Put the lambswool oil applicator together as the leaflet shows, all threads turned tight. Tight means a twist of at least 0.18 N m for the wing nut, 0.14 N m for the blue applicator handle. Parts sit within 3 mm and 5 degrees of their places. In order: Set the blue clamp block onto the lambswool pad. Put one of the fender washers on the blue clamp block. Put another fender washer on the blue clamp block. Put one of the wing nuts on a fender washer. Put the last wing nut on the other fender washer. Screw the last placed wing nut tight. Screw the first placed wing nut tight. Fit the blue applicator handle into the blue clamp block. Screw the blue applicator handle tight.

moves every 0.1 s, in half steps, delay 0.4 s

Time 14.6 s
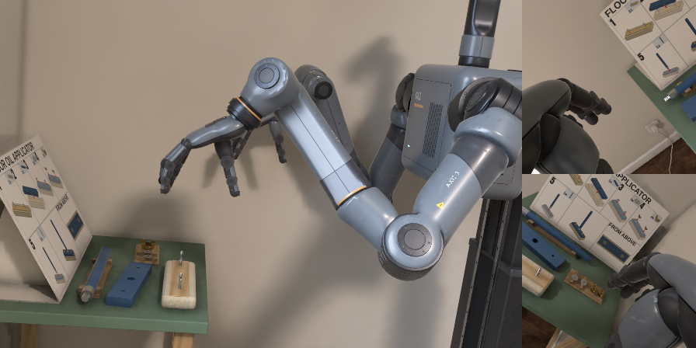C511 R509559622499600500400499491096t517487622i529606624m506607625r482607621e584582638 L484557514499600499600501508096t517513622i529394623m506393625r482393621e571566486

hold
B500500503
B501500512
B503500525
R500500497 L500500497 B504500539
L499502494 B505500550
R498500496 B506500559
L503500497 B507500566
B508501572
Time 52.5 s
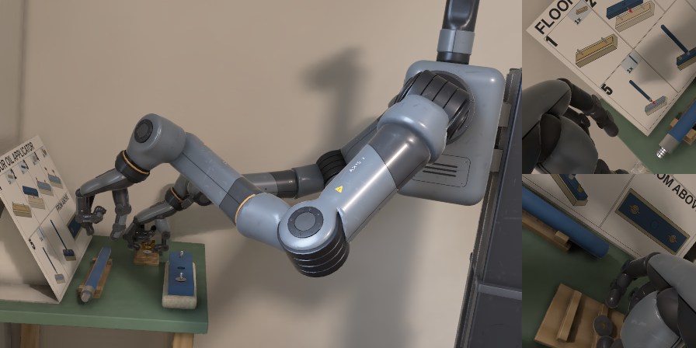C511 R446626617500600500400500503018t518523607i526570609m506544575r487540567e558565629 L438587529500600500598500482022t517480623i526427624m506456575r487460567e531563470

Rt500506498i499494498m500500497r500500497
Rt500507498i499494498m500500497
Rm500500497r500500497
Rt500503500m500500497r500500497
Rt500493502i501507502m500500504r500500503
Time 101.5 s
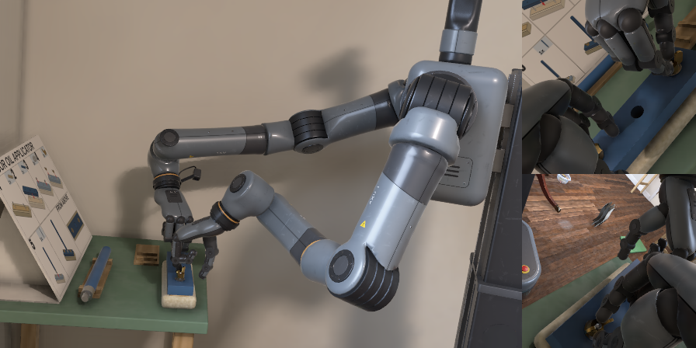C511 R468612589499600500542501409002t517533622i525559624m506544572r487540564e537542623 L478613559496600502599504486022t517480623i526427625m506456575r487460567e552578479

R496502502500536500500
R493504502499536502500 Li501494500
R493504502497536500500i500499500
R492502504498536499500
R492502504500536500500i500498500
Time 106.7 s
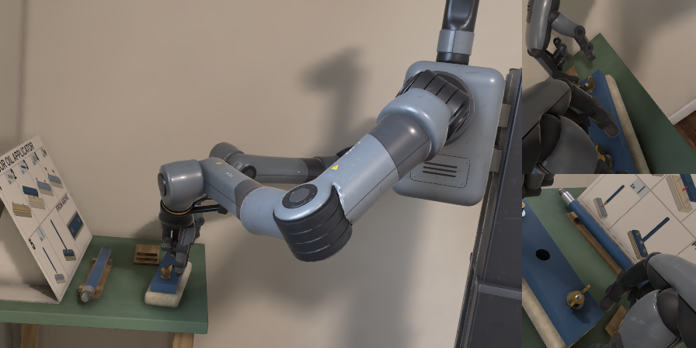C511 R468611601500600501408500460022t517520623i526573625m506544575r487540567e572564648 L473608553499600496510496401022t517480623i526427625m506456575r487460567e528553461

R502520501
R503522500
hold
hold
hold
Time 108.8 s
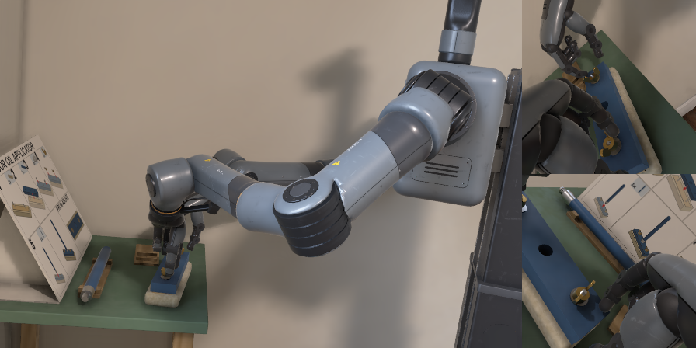C511 R468614601497600499408497460021t517520623i526571624m506544575r487540567e573565647 L468607548498600496510496401022t517480623i526427625m506456575r487460567e528552460

L488502493
R506530502i500506502 L488500493
R506530502 L489500494
L488502493
R504530501i501507501 L487502494
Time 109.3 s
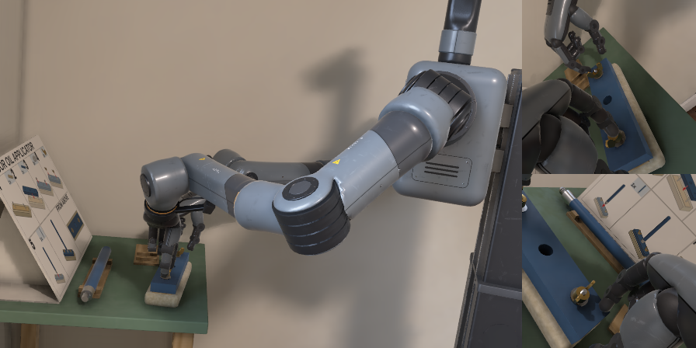C511 R468614601497600499408497460021t517520623i526571625m506544575r487540567e573565647 L466607546498600496510496401022t517480623i526427625m506456575r487460567e527551460

L487502494
L496504502
hold
hold
Ri501507501 L496502502
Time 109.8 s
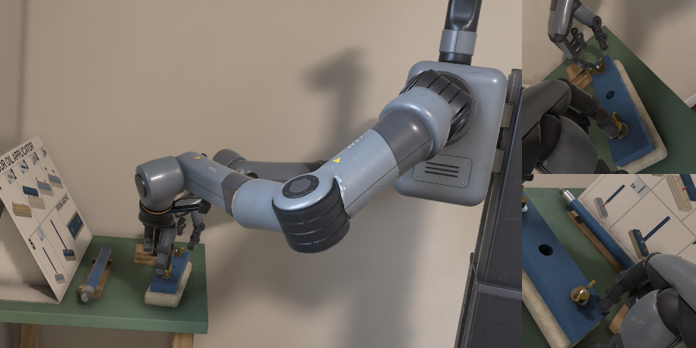C511 R468614601497600499408497460021t517520623i526572625m506544575r487540567e573565647 L464606545499600496510496401022t517480623i526427625m506456575r487460567e527550460

hold
Ri501508501
L491506498
L480516483
L472524477
L482522490
L501512511
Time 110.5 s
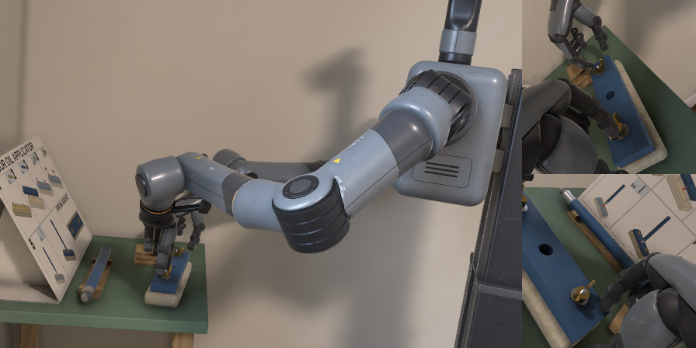C511 R468614601497600499408497460021t517520623i526572625m506544575r487540567e573565647 L465607545498600496510496401022t517480623i526428625m506456575r487460567e527551460

L518504515
Ri501509502 L528504513i500496500
L526504500i501495500
L520504488i500499500
L512504479
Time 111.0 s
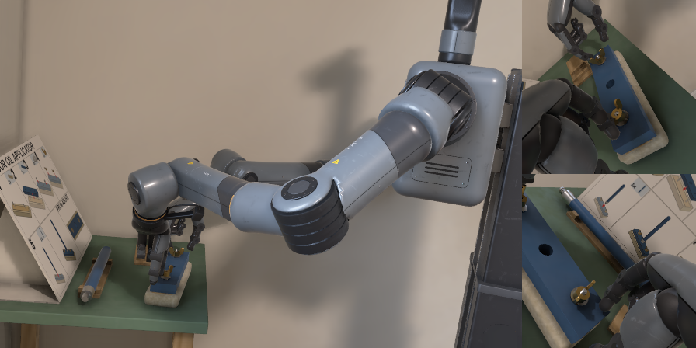C511 R468614601497600499408497460021t517520623i526572624m506544575r487540567e573565647 L464610544498600496510497401020t517480623i526431625m506456575r487460567e527551460

L505502475
L496504473
L488504477
Ri501509501 L477504481
L472504487
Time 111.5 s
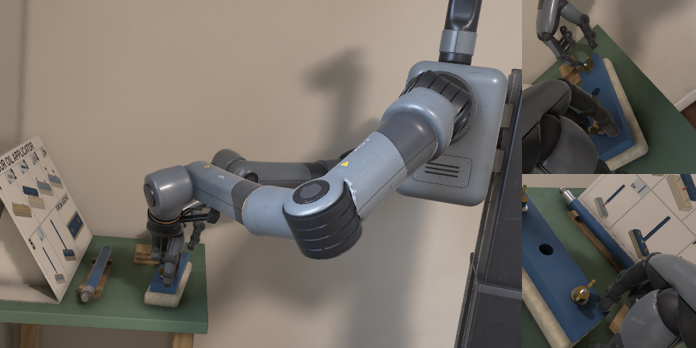C511 R468614601497600499408497460021t517520623i526572625m506544575r487540567e573565647 L469610540498600496510496401022t517480623i526427625m506456575r487460567e531551455

L469504497
L468504507
L473502517
L481504523
L488504527
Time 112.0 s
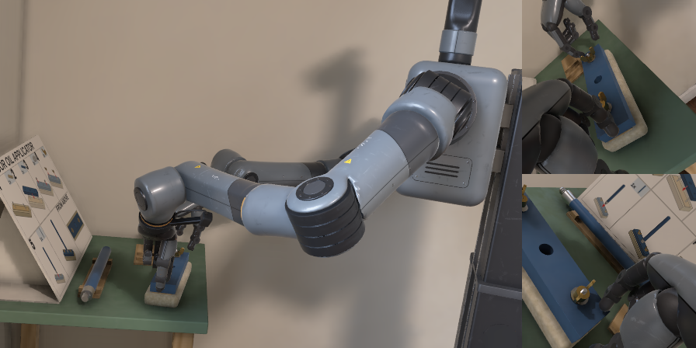C511 R468614601497600499408497460021t517520623i526572625m506544575r487540567e573565647 L465610536498600496510496401022t517480623i526427625m506456575r487460567e530550455

L498504527
L506502524
L516502518
L525504513
Ri501510502 L525506505i501495501
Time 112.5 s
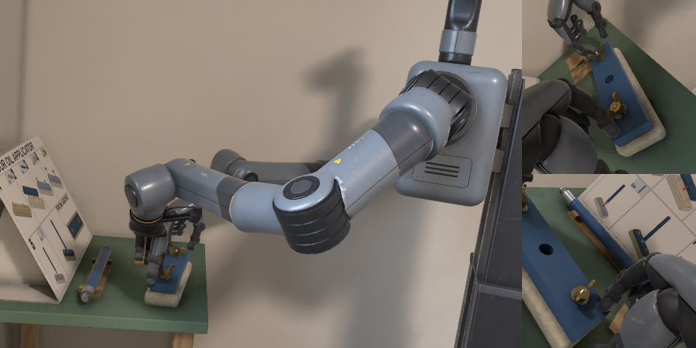C511 R468614601497600499408497460021t517520623i526572625m506544575r487540567e573565647 L462610542499600496510496401021t517480623i526428625m506456575r487460567e527551460

L522504492
L517504483
L508504475i500501500
L499504473
L488504474
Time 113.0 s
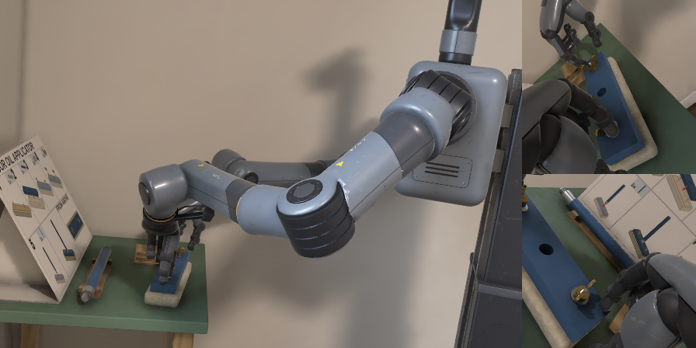C511 R468614601497600499408497460021t517520623i526573625m506544575r487540567e573565647 L468610544498600496510496401022t517480623i526427625m506456575r487460567e529552458

Ri501510501 L481504479
L473504485
L470504493
hold
L489502501
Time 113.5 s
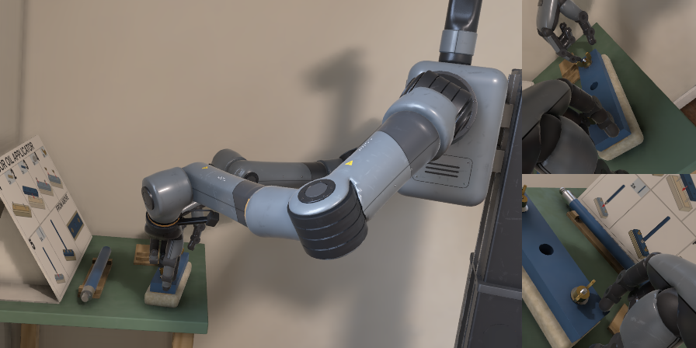C511 R468614601497600499408497460021t517520623i526572625m506544575r487540567e573565647 L468610537498600496510496401022t517480623i526428625m506456575r487460567e532550454

hold
Ri501510501
hold
hold
L494506501
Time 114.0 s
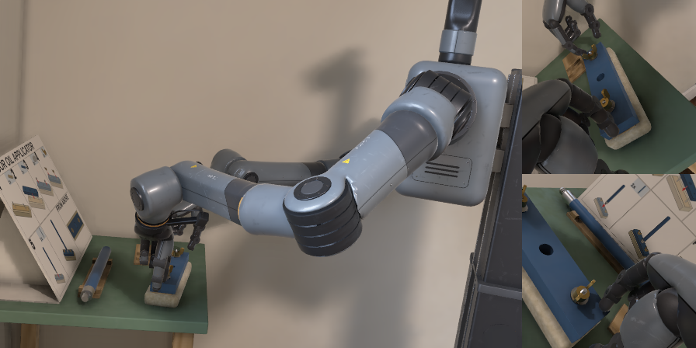C511 R468614601497600499408497460022t517520623i526573625m506544575r487540567e573565647 L465610536498600496510496401022t517480623i526428625m506456575r487460567e530550455

L492508501
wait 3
L488504505
L480504512
L479502522
L484502526
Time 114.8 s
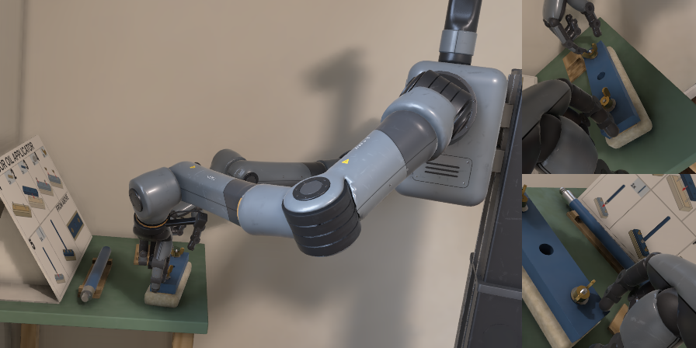C511 R468614601497600499408497460022t517520623i526573625m506544575r487540567e573565647 L464611536498600496510496401022t517480623i526428625m506456575r487460567e530550456

L495504527
L505504525
L513504522i500499500
L522504518
L528506510i501492501
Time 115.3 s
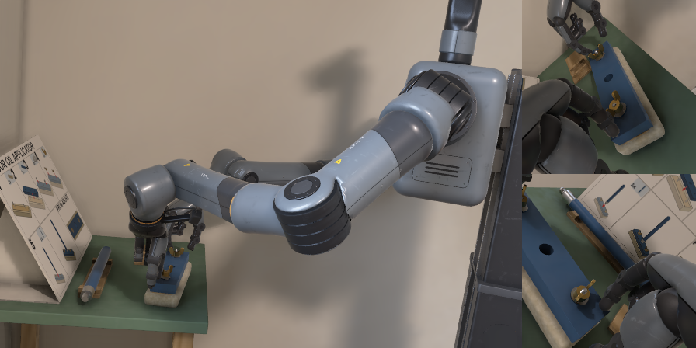C511 R468614601497600499408497460022t517520623i526573625m506544575r487540567e573565647 L461611541499600496510496401021t517480623i526428625m506456575r487460567e527551460

L523506498
Ri501510500 L517504486i500499500
L511502478i500501500
Ri501510501 L503504474
L495504472
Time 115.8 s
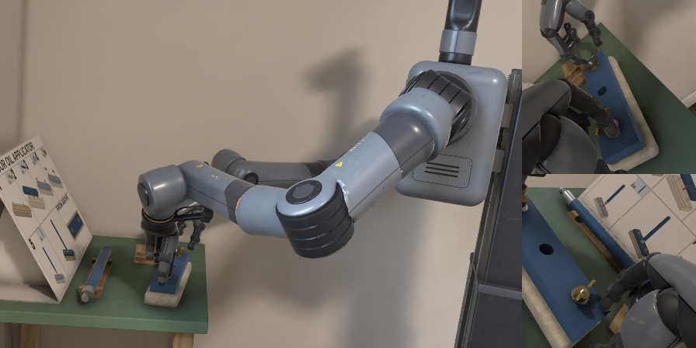C511 R468614601497600499408497460022t517520623i526573625m506544575r487540567e573565647 L468611544498600496510496401022t517480623i526426625m506456575r487460567e529552459

L484504476
Ri501509502 L476504482
L469504490
Ri501509502 L469504500
L470504508
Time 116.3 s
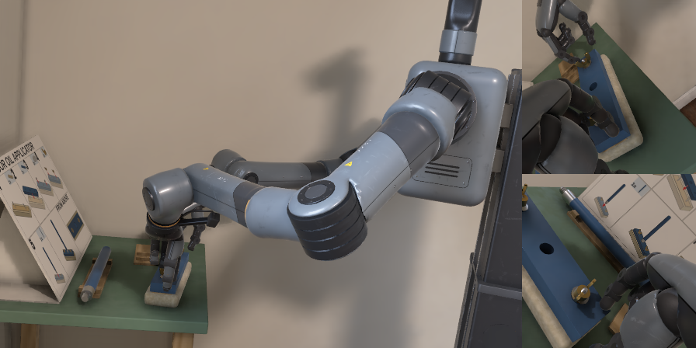C511 R469614601497600499408497460022t517520623i526574624m506544575r487540567e573565647 L469611538498600496510496401022t517480623i526427625m506456575r487460567e532550454

R504530501 L473504519
L482504524
Ri501509502 L493502528
L502504525
L509504523
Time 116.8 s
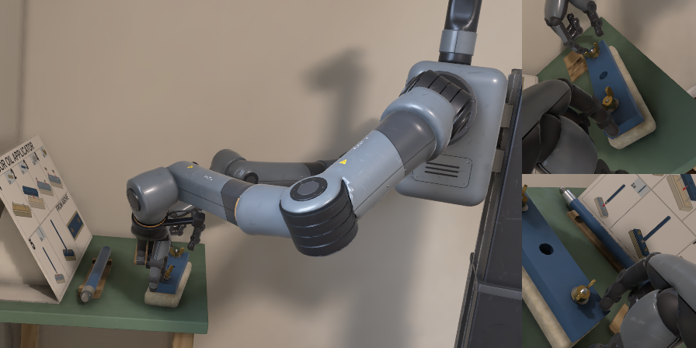C511 R468614601497600499408497460022t517520623i526573625m506544575r487540567e573565647 L462611538499600496510496401022t517480623i526427625m506456575r487460567e528551458

L519504521
L527506515i501493500
L524504502i501494500e513496482
L522504489i500499500
L512504479
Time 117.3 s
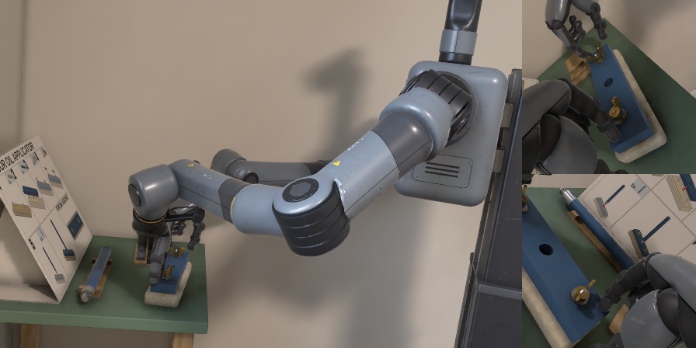C511 R468614601497600499408497460021t517520623i526572625m506544575r487540567e573565647 L464611544499600496510496401020t517480623i525431625m506456575r487460567e528552461

L506504474
L495504472
L485504474
L477504481
L472504487
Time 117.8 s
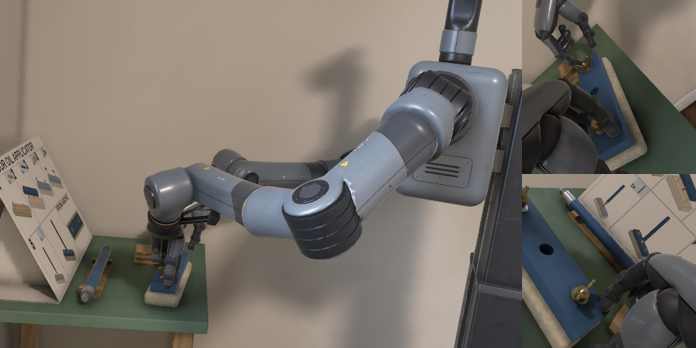C511 R468614601497600499408497460022t517520623i526573625m506544575r487540567e574565647 L470611541498600496510496401022t517480623i526427625m506456575r487460567e531551455

Ri501509500 L469504497
L468504507
L473504517
L478504523
L488504527
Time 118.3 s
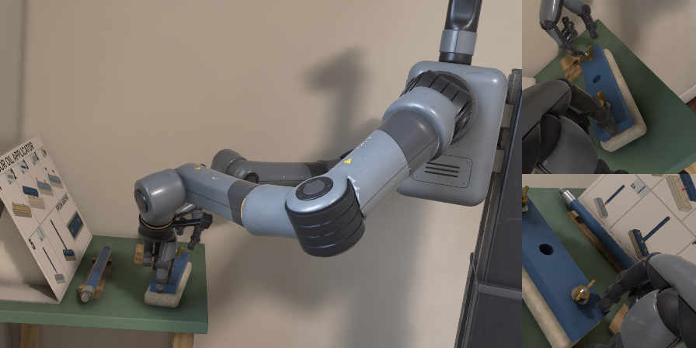C511 R469614601497600499408497460022t517520623i526573625m506544575r487540567e574565647 L465611536498600496510496401022t517480623i526427625m506456575r487460567e530550455

Ri501508502 L498502527
R503528500 L506502524
L516502521
L524504515
L525504505i500496500
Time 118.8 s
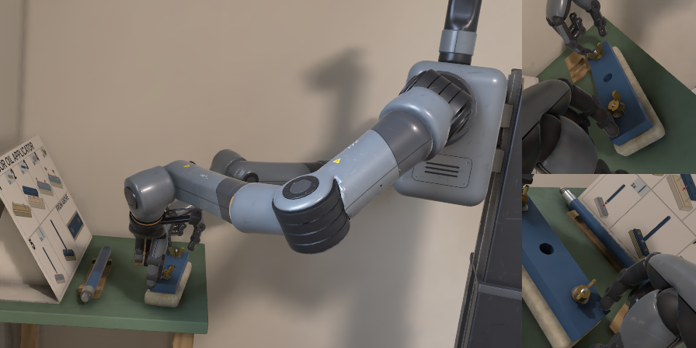C511 R468614601497600499408497460022t517520623i526573624m506544575r487540567e574565647 L461611541499600496510496401021t517480623i526429625m506456575r487460567e527551460

L517504496i500499500
L509504492
L502504494
hold
hold
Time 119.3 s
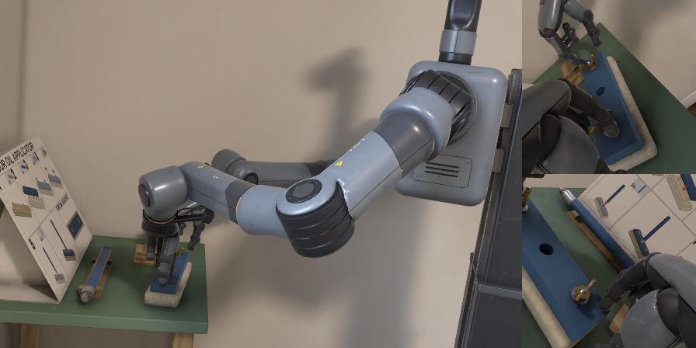C511 R468614601497600499408497460022t517520623i526573625m506544575r487540567e573565647 L467611544498600496510496401022t517480623i526427625m506456575r487460567e529552459

hold
L498504499
L499504494
hold
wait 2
L499502492
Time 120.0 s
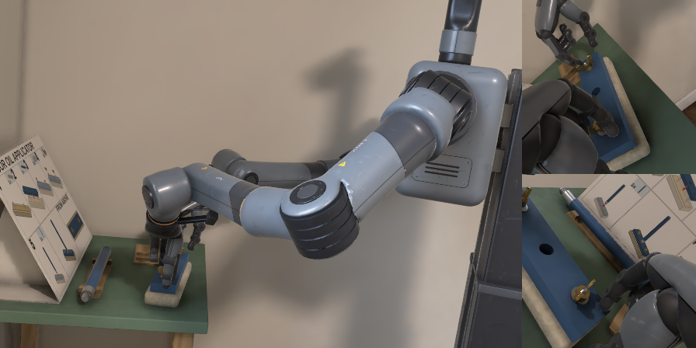C511 R468614601497600499408497460022t517520623i526573625m506544575r487540567e573565647 L469611543498600496510496401022t517480623i526427625m506456575r487460567e530551457

L500502482
L496502476
L488502477
Ri501508502 L480504481
L475504487
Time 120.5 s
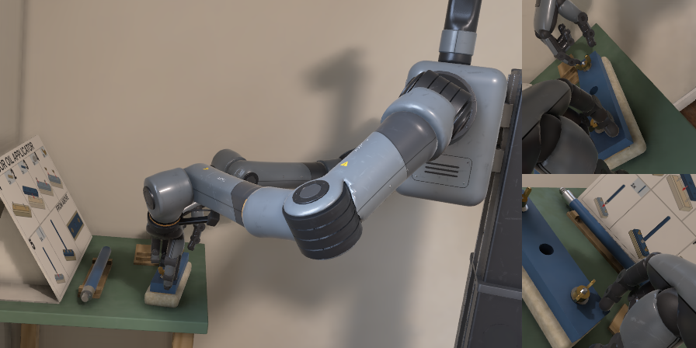C511 R468614601497600499408497460022t517520623i526573625m506544575r487540567e573565647 L469611540498600496510496401022t517480623i526427625m506456575r487460567e531551455

L473504495
L470504501
Ri501509501 L475502508
L482504509
L489504507
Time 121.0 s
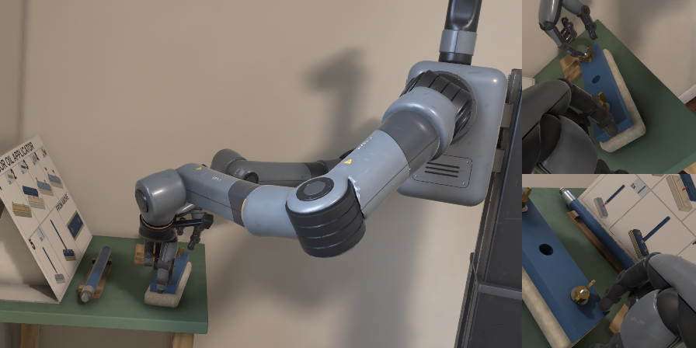C511 R468614601497600499408497460021t517520623i526572626m506544575r487540567e573565647 L465611536498600496510496401022t517480623i526427625m506456575r487460567e531550455

hold
hold
hold
Ri501509500 L493504502
L491504505
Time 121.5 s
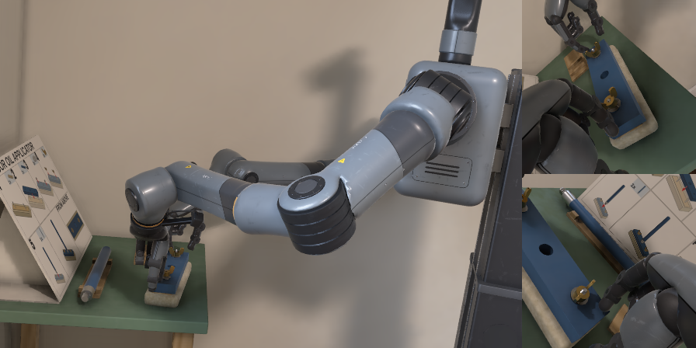C511 R468614601497600499408497460021t517520623i526572626m506544575r487540567e573565647 L462611537498600496510496401022t517480623i526427625m506456575r487460567e529550458

L492504506
hold
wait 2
Ri501508502
hold
L491502511
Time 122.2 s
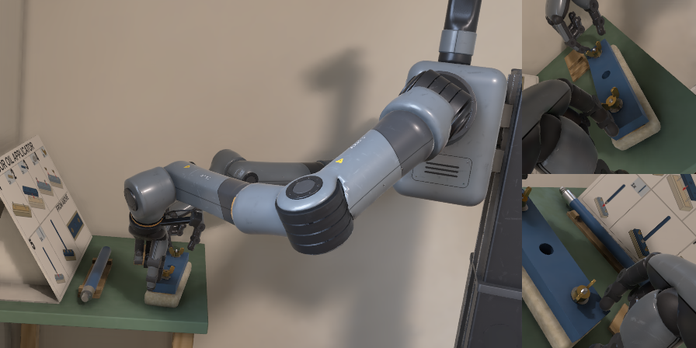C511 R468614601497600499408497460022t517520623i526573624m506544575r487540567e573565647 L462611538498600496510496401022t517480623i526427625m506456575r487460567e528550458

L491502521
L497502526
L502504523
L510504519
L517504517
L521504509
L520504501
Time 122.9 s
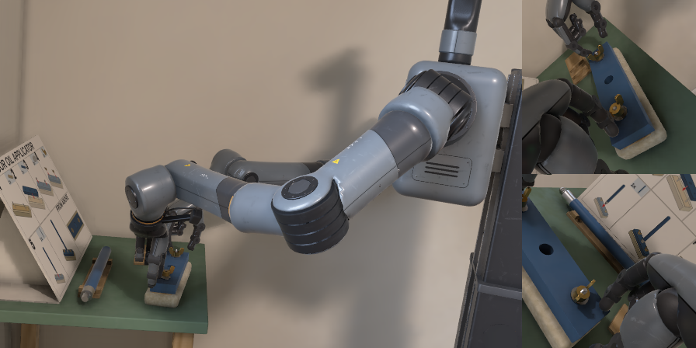C511 R468614601497600499408497460022t517520623i526573625m506544575r487540567e573565647 L462611542498600496510496401021t517480623i526429625m506456575r487460567e527551461

L517504496i500498500
L508504494
L501502496
hold
hold
